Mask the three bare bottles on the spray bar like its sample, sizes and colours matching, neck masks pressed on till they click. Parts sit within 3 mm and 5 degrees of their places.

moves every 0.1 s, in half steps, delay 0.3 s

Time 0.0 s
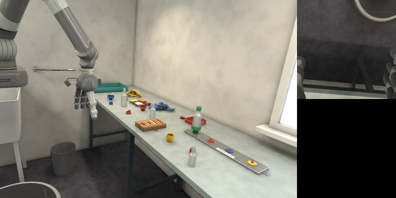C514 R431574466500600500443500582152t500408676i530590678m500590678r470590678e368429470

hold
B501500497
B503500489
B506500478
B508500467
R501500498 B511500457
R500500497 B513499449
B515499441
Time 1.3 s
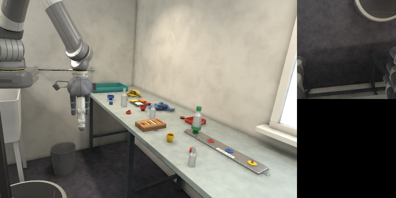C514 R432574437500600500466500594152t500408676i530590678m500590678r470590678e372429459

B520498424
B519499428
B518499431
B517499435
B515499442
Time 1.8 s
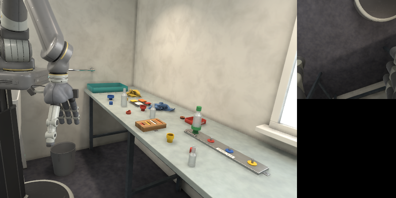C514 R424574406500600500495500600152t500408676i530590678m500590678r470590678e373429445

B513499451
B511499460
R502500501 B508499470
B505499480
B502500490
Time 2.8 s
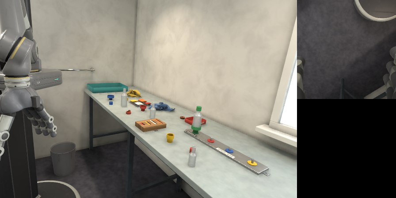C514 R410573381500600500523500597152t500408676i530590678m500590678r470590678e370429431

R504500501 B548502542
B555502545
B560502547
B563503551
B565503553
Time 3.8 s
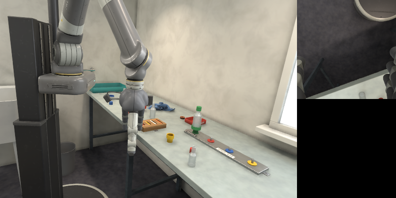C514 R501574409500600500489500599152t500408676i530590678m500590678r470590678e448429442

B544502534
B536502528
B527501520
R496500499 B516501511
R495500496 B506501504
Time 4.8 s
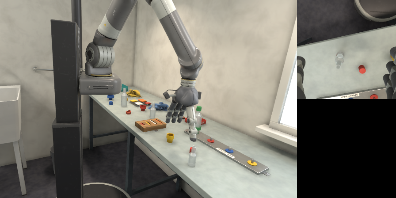C514 R542574434500600500472500596152t500408676i530590678m500590678r470590678e484429458

R497504513t500512500i500488500m500488500r500488500
R499506517501500498500t500511500i500489500m500489500r500489500
R499506517t500509499i500490499m500490499r500490499
R498506516t500507499i500489499m500489499r500489499
R497506520501500498500t500507500i500489500m500489500r500489500
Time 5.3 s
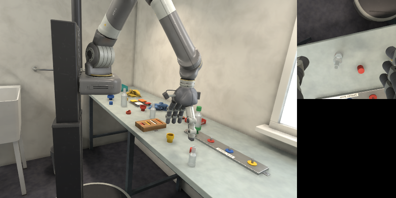C514 R542574436500600500472500596140t500417677i530580679m500580679r470580679e484428458

R496508525t500507500i500488500m500488500r500488500
R497510530502500497500t500507500i500488500m500488500r500488500
R497512533502500497500t500508500i500488500m500488500r500488500
R497512533502500497500t500508499i500488500m500488500r500488500
R496512535502500497500t500509499i500488500m500488500r500488500
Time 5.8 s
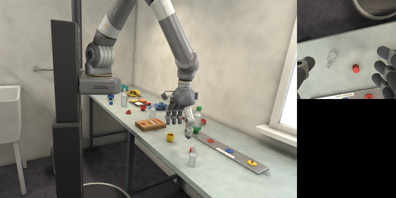C514 R541577442502600501472499596113t500427676i530563678m500563678r470563678e484428460

R496512535502500497500t500510500i500488500m500488500r500488500
R496512535502500497500t500511500i500488500m500488500r500488500
R496514535504500495500t500511500i500495500m500495500r500495500
R495514536t500511500i500495500m500495500r500495500
R495512536502500497500t500511500i500496500m500496500r500496500
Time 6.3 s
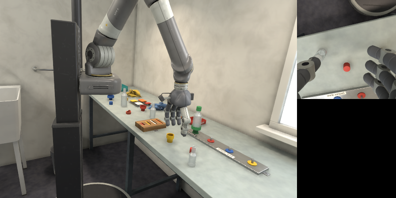C514 R540580451505600503472498596083t500439676i530545678m500545678r470545678e485428461

R496512535504498495500t500512500
R496514535504500495500t500502500i500499500m500499500r500499500
R494514534502500497500t500508499i500494499m500494499r500494499
R496514535502500497500t500505500i500499500m500499500r500499500
R496514535504500495500t500508499i500496500m500496500r500496500
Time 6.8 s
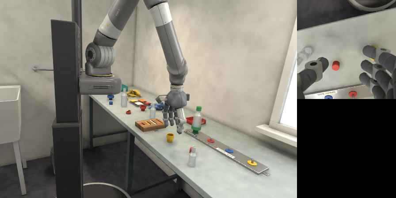C514 R539584462509599506472497596060t500455676i530538678m500538678r470538678e487428463

R494514534t500502500i500502500m500502500r500502500
R496514535502498497500i500502500m500502500r500502500
R496516535502500497500
R495516532502500497500
R497516530502500497500
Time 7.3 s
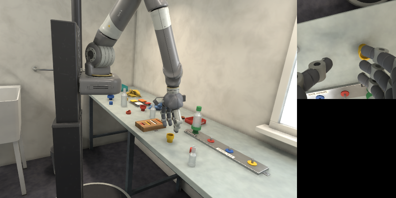C514 R538588471512599508472496596052t500461675i530536678m500536678r470536678e489429464

R497516530
R496516528501500498500
R498514522
R498512516501500498500
R499512512
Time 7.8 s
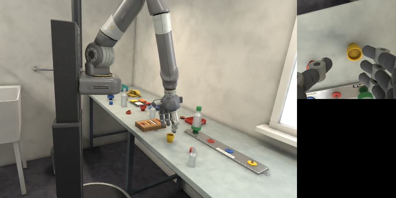C514 R537592480514599510471494596054t500460676i530537678m500537678r470537678e494431467

R498512509
R498512509
R498510509
R499506504
hold
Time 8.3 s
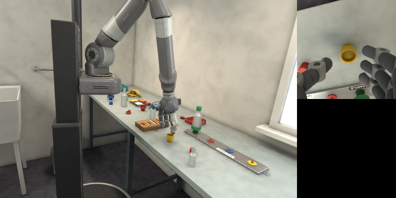C514 R537596484515598510471494596054t500460676i530537678m500537678r470537678e497434469

R500500500
hold
R502502501
R503512502
R508526503t500502500i500498500m500498500r500498500
R509538505t500503500i500499500m500499500r500499500
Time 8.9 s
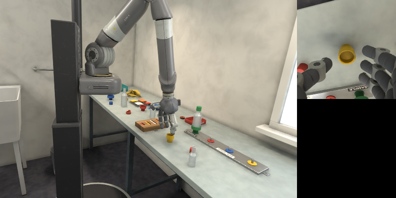C514 R537597485515598510471494596054t500460676i530537678m500537678r470537678e499434470

R509544505i500497500m500497500r500497500
R506538502t500510500i500489500m500489500r500489500
R506528502t500502500i500499500m500499500r500499500
R502514501t500507499i500497500m500497500r500497500
R500504500t500499500i500495500r500495500
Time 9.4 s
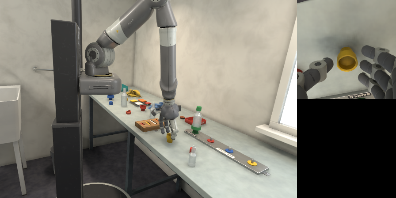C514 R539606486515598511471494596049t500463676i530535678m500535678r470535678e506441470

Ri500495500m500499500r500495500
Ri500495500r500495500
Rt500503500i500500499m500498500r500500499
Rt500508498i500498499m500496499r500498499
Rt500512497i500496499m500494499r500496499
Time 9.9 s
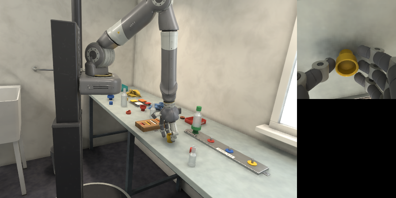C514 R539609486515598510471494596042t500466676i530527678m500532678r470527678e510444470

Rt500511497m500493498
R500496500m500491498
R503480500i500497499m500489497r500497499
R509464495
R532454482500504500500i500498500r500498500
R559452470500508500500t500508498
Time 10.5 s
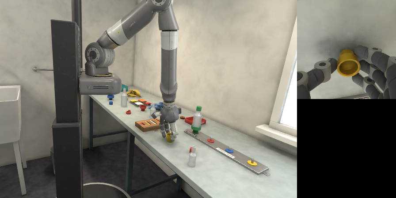C514 R539609486515598510471494596037t500472675i530523677m500533678r470523677e509444470

R579464460500510500500
R587476456502510501500e504508485
R590486453502512501500m500487498
R591492454501514498500
R591494451500514497500
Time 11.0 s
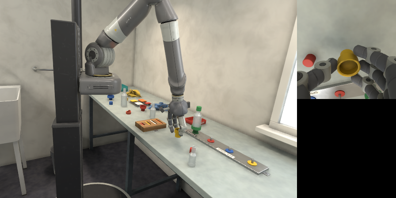C514 R551598480516598509476495597037t500472675i530521677m500533678r470521677e503438468

R591494451498514499500
R590494453500514500500
R591494454501516498500
R591496451501516498500
R591496451498514499500
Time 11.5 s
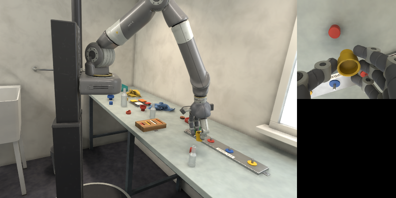C514 R579595465516598508490493599037t500472675i530521677m500532679r470521677e511448464

R592496453498514499500
R591496454500514497500
R590496453501512498500
R590498453501512498500
R582504457498510499500
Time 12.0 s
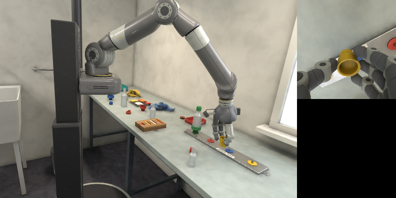C514 R602594453517598506503493600037t500472675i530521677m500532679r470521677e518459462

R572510462498506499500
R555516472500504497500
R535522481
R519518492
R507508498t500508499i500499500m500486496r500499500
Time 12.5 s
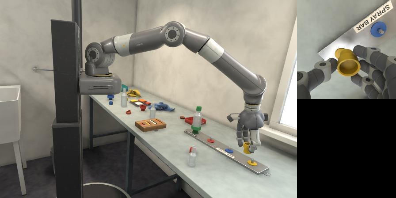C514 R625595441517598505513492599037t500472675i530521677m500532679r470521677e528482461

hold
hold
R500498500498500499500m500488497
R500500500t500508498m500489497
R498504499t500506498i500501500r500501500
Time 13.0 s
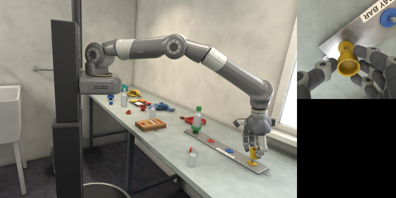C514 R630598438518598505514492599037t500472676i530520677m500532679r470520677e530492460

R497508498t500505499m500490498
R498510499
R500510500t500505499
R500510500m500489497
R500510500i500501500r500501500
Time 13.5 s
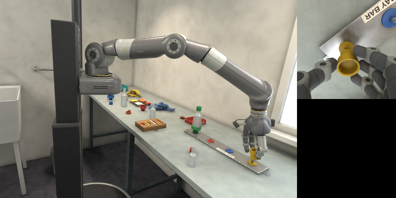C514 R630599438518598504514493599037t500472676i530520677m500532679r470520677e530491460

R500510500
R500510500
R500510500
R500510500
R500510500
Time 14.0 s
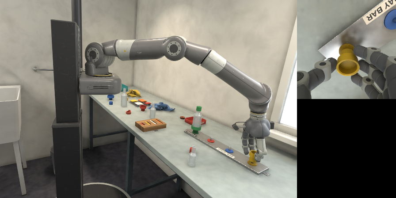C514 R630602438518598505514493599037t500471676i530521677m500532679r470521677e530494460

R500510500
R500510500
R500510500
Rt500507498i500499500r500499500
Rm500488497
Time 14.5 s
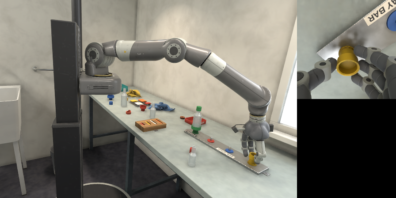C514 R630605438519598505514493599037t500471676i530522677m500532678r470522677e531496460

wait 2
R500504500t500503499m500495499
R500502500t500499500m500500501
Rt500498500i500502500m500501500r500502500
R500502500t500497500i500504500m500502500r500504500
R500500500t500496500i500505500m500503499r500505500
Rt500491500i500512501m500509500r500512501
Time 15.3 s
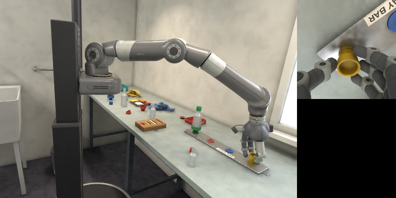C514 R630605438519598505514493599040t500470676i530521677m500533679r470521677e531496460

R500488500i500512501m500507500r500512501
R500470500t500498500i500505501m500498500r500505501
R481456498t500502500i500501501m500493500r500501501
R454454497
R432456496m500496500
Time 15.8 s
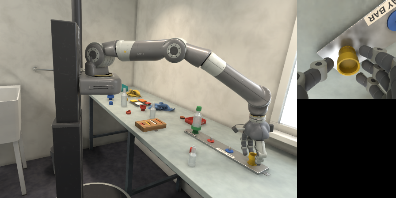C514 R630603438519598504514493599054t500462676i530533678m500540678r470533678e530494460

R418464495
R408472495
R404478494502500501500
R401480494e449424491
R401480494502500501500e449430494
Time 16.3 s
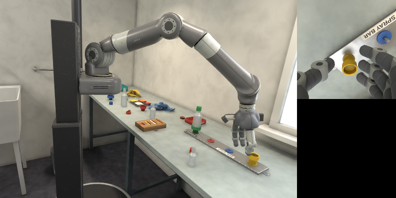C514 R614593437519598504514493599045t500465676i530532678m500533678r470532678e523472458

R401482494
R401482494
R401482494502500501500
R402484492
R404488494
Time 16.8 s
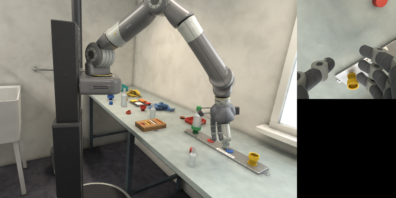C514 R586587435520598505514493599045t500465676i530532678m500533678r470532678e508450454

R406492493500500500500
R421500494
R444510497
R470516500
R488510499
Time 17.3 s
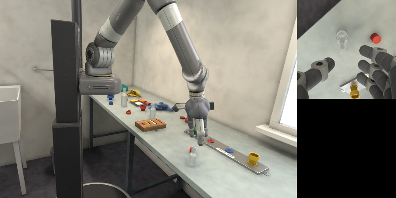C514 R560584433521598504514493599045t500465676i530532678m500533678r470532678e492437451

hold
hold
hold
R504514498
R506528495
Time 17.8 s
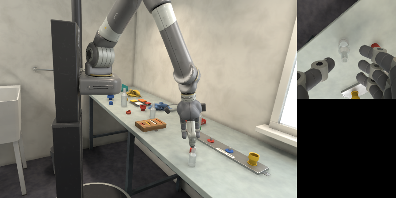C514 R553586433520598505514492599045t500465676i530532678m500533678r470532678e488436449

R509542495
R511552496i500499500m500499500r500499500
R511556499t500504499i500498499m500497499r500498499
R510554500t500504500i500496500m500496500r500496500
R507542498t500512500i500488500m500488500r500488500
